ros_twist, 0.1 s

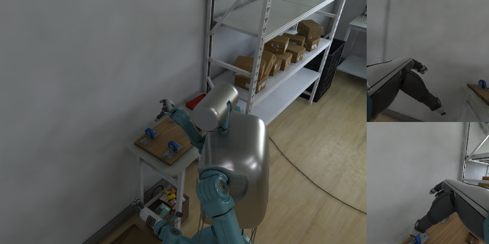R 470 -330 304, 76 -18 -62, 6 -94 35, 72, tips 15 -12 123, 15 105 124, 6 44 75. L 362 183 162, 33 -82 -47, -91 -13 -40, 96, tips 15 12 123, 21 -106 124, 4 -106 125. Base. Camera 12 957 1316, 19 -76 -63, -97 -24 0

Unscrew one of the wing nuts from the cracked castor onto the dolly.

right_twist: {linear: {x: 0.026, y: -0.016, z: -0.020}, angular: {x: -0.06, y: 0.11, z: 0.17}}
right_gripper: {position: 0.065}
right_thumb: {thumb_x: 0.002, thumb_y: 0.046, thumb_z: 0.019}
right_index: {index_x: 0.001, index_y: -0.113, index_z: 0.015}
right_middle: {middle_x: 0.000, middle_y: 0.000, middle_z: 0.000}
left_twist: {linear: {x: 0.000, y: 0.000, z: 0.000}, angular: {x: 0.00, y: 0.00, z: 0.00}}
left_gripper: {position: 0.096}
left_thumb: {thumb_x: 0.000, thumb_y: 0.000, thumb_z: 0.000}
left_index: {index_x: 0.000, index_y: 0.000, index_z: 0.000}
left_middle: {middle_x: 0.000, middle_y: 0.000, middle_z: 0.000}
cmd_vel: {linear: {x: 0.000, y: 0.000}, angular: {z: 0.00}}
